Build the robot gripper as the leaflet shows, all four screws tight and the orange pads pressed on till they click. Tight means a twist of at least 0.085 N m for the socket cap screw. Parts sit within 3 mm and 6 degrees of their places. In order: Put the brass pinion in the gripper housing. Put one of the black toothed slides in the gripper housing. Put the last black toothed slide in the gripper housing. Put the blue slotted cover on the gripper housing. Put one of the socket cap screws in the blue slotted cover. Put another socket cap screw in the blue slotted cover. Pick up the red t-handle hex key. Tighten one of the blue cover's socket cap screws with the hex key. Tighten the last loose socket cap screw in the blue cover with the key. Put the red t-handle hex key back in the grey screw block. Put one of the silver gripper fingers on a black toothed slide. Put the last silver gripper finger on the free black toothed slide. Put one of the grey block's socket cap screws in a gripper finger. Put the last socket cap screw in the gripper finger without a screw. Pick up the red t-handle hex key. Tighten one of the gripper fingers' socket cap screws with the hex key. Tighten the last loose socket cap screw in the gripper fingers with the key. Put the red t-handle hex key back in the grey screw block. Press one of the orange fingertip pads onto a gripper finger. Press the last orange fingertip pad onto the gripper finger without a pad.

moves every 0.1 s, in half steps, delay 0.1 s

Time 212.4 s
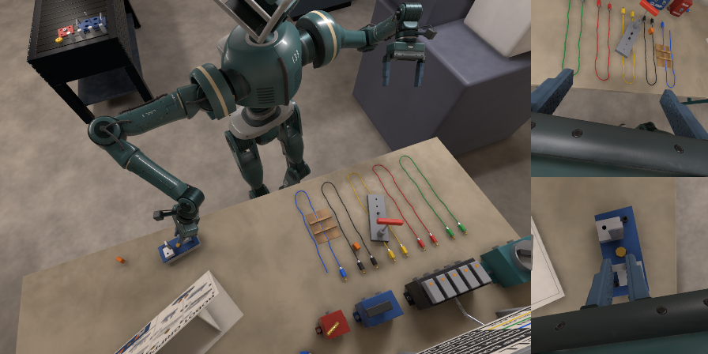C560 R410739326457587475451500587017e378657377 L604680433496568426404477485110e595699522

R500510500
hold
hold
R500502498
hold
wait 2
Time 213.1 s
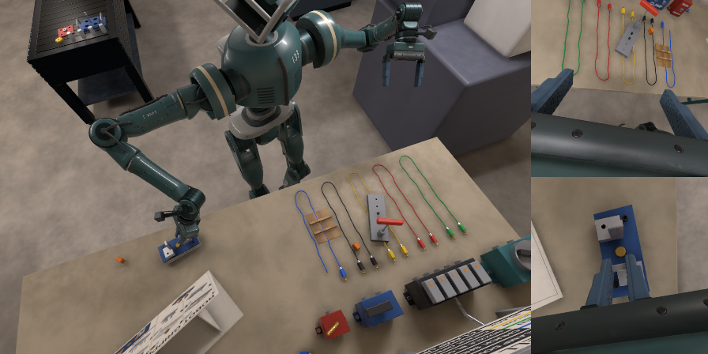C560 R410740326457587476451500587017e379657376 L604680433496568426404477485110e595699522

R500500500500500500500
hold
hold
hold
R500500500500500500514
R500500500500500500509
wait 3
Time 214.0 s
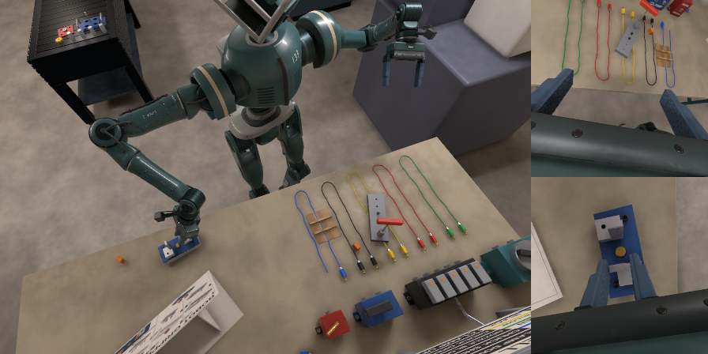C560 R410740326457587476451500587026e379657376 L604680433496568426404477485110e595699522

hold
R500486500
R500468500
R500444502
R500426502
R500420502
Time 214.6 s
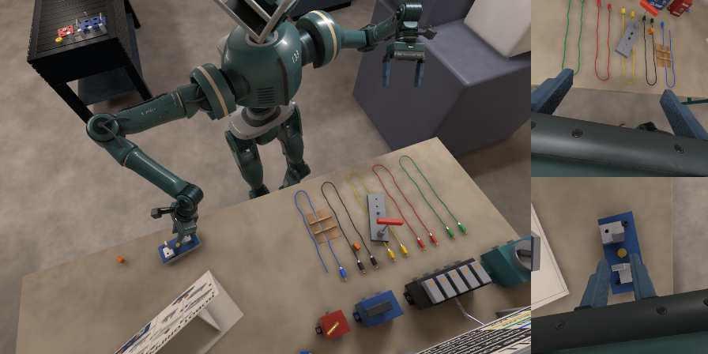C560 R411732326457587476450500587026e378655378 L604680433496568426404477485110e595699522

R500426500
R498442500
R498460500
R500480500
hold
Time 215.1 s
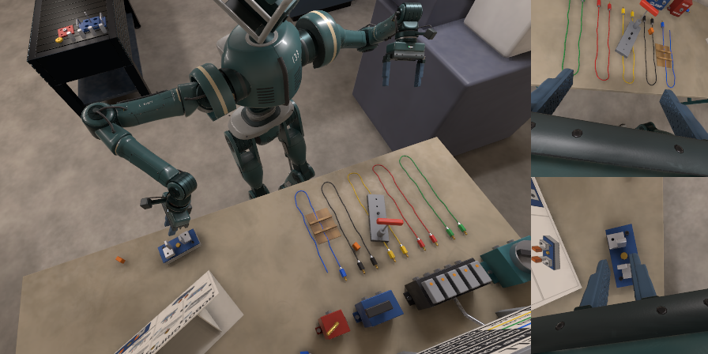C560 R410716326457587476450500587026e376650383 L604680433496568426404477485110e595699522

hold
hold
B501501500
B507505500
B517513500
B528521499
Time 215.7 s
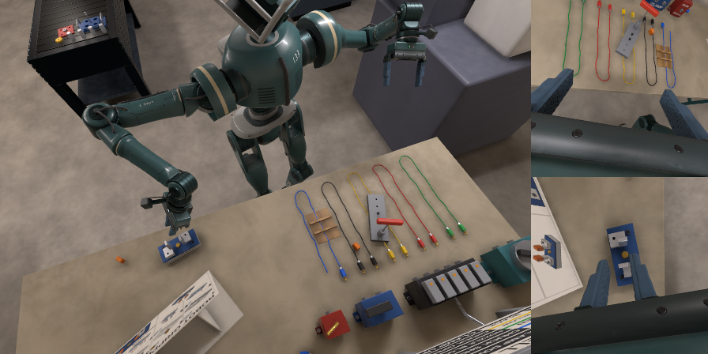C560 R412716326457587475450500587026e377650383 L605680433496567426404478485110e596699522

B534526499
B533526499
B526521499
B514512499
hold
